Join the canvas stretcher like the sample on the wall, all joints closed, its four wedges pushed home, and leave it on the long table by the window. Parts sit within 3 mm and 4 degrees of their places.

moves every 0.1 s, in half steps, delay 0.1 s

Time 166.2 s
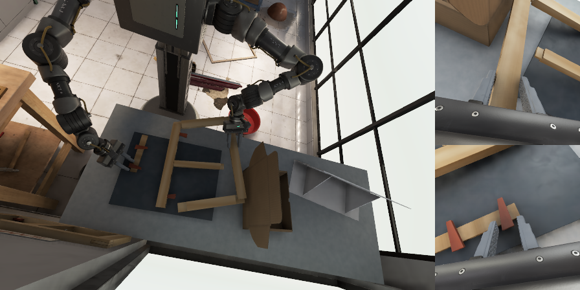C564 R452734318560577478465500406032e389652387 L569715343511575435401500483041e621631397

hold
hold
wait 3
R500498500500500500516
hold
hold
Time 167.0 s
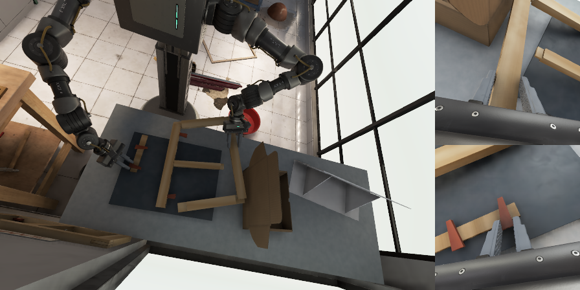C564 R452734318560577478465500406020e388652387 L569715343511575435401500483041e621631397

hold
hold
hold
R500488502 L496502502
R500464502 L494514501498500502500
R498444500 L492524501496500502500
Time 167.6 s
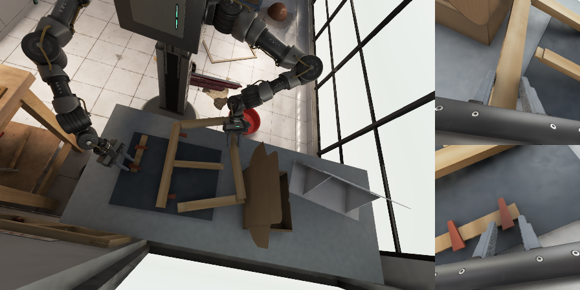C564 R452733318560577478465500406036e388652387 L569716343511575435401500483041e621632397

R500432500 L492528503496500502500
R510436505500508500534 L492528503496500502500
R527446510500522500500 L494528503496500502500
R547466518500538500500 L494528503496500500500
R560482523500550498500 L492528503496500500500
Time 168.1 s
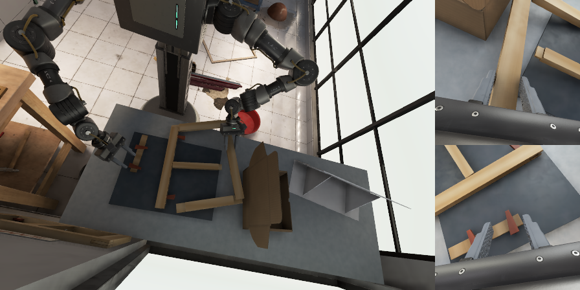C564 R455719319557577472457500410058e382644387 L567723344511573433401499483041e621637398

R566494526500556498500 L494530503496500500500
R566498528500558500500 L494530501496500500500
R566496526500560500500 L494526499496500500500
R566498528500560500500 L496520500
R566498528500560500500 L498514502
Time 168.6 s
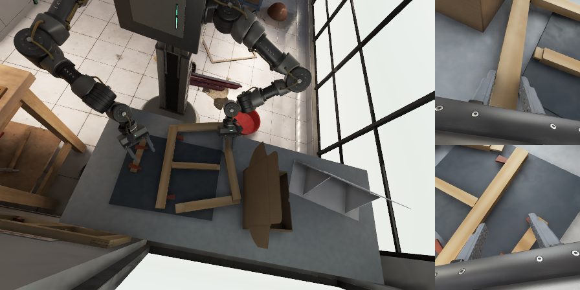C564 R471717325539577449420500439070e386649387 L566731344511571431401499483040e619643397

R564498530500558500500 L500512502
R564496530500560500500 L500510500
R563498532500560502500 L500506500500500498500
R562502531500558502500 L500500500500500496500
R560510531500554502500
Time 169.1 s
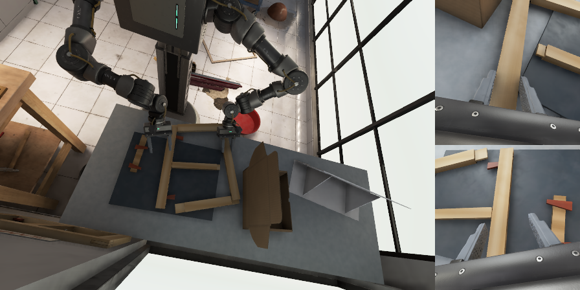C564 R486716333511577437401501484070e412655385 L566733344511571430401499484040e618646396

R544522524500542500500
R523534514
R502534504500508502500
hold
hold
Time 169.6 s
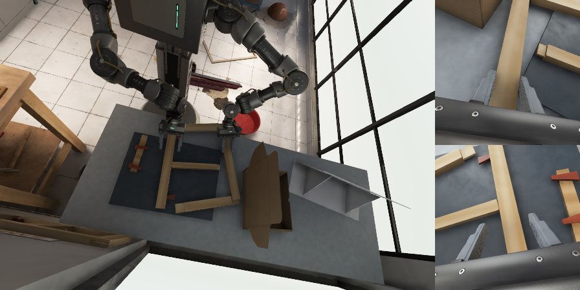C564 R494722337495577436400500507070e435660389 L566733344511571430401499484040e618646396

hold
L500500502
R500500500
hold
R498502500500500500490
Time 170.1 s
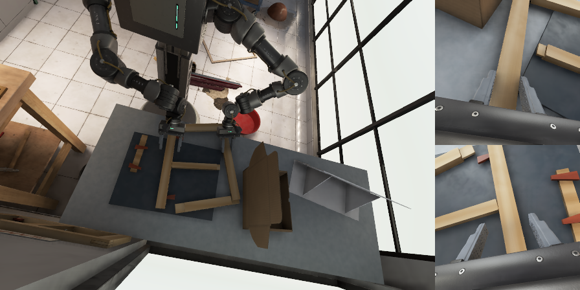C564 R494723337495577436400500507070e435660390 L566733344511571430401499483040e618646396

R497518494
R495534486500498498500
R496542482 L500498500500500500500
R497542486 L500498500500500502500
R499538490500498500500
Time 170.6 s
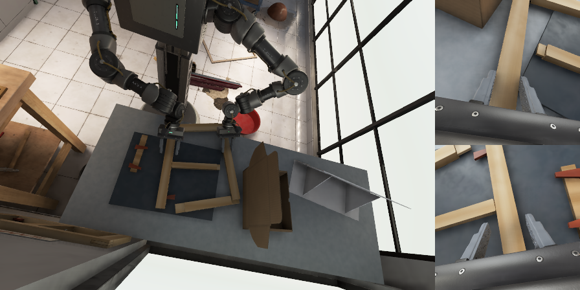C564 R493729334496577436400500507060e433661390 L566733344511571430401499483040e618646396

R501532494
R500520498
hold
hold
R498500500500500500460
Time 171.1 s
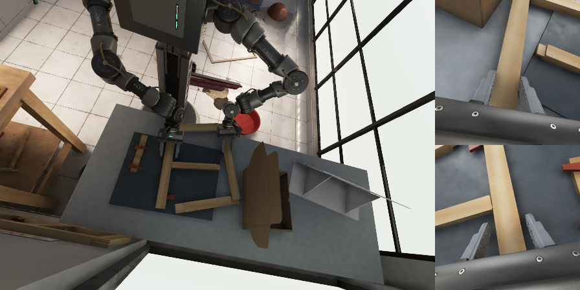C564 R493734333496577436400500506060e434663390 L566733344511571430401498483040e618646396

R498500500500500500460
R498498500500500500460
R500498500500500500460
R500498500500500500490
R500498502500500500490
R500498502500500500490
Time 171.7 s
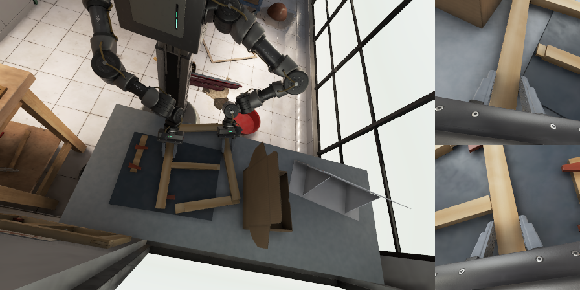C564 R493735333496577436400500506039e434663390 L566733344511571430401498483040e618646396

hold
hold
hold
hold
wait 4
R498498502
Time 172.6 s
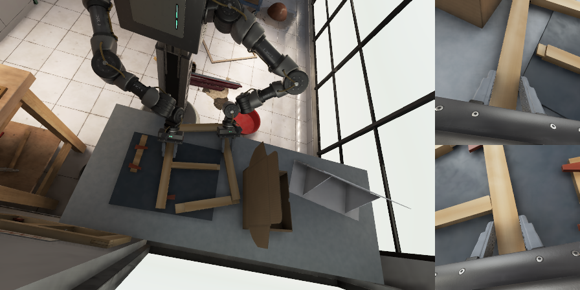C564 R493734333496577436400500506039e434663390 L566733344511571430401498483040e618646396

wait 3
R500498502
hold
hold
L497498494498502502500
L493498485498506502500
R500500500 L492498481500508500500
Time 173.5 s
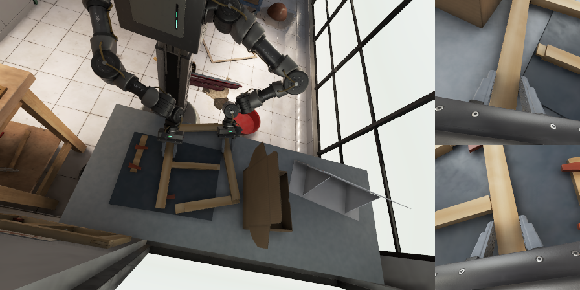C564 R493734333496577436400500506039e434663390 L566733344510571430401498484040e618646396

L494498481500506500500
L493498483500506500500
L491498483500508500500
L491498483500508500500
L491498485500506500500
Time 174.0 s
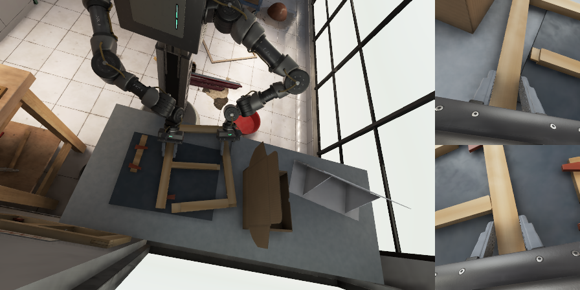C564 R493735333496577436400500506039e434663390 L564733339506571430401498490040e618645395

L493498487500504500500
L495498492500504500500e497492492
L497498494
L498498496498502500500
L498498496500504500500
